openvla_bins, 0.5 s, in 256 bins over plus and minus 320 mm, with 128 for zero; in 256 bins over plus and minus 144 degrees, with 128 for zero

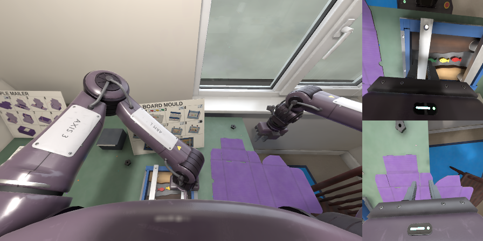R 409 97 627, 0 61 79, 100 2 -2, 32. L 12 306 552, 0 61 79, -100 -2 1, 23. Base. Head 0 52. Camera 690, 0 -61 -79

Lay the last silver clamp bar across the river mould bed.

128 128 128 128 128 128 74 128 128 129 128 128 128 89 128 128 128 128 128
